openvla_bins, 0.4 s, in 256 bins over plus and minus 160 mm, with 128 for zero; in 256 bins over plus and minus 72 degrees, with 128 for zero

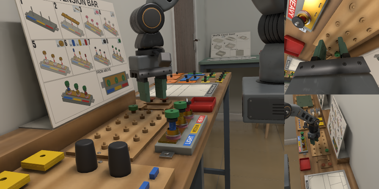R 28 1 674, 9 98 19, -88 17 -44, 37. Camera 202, -8 -98 -19

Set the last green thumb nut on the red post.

103 132 173 123 73 118 99
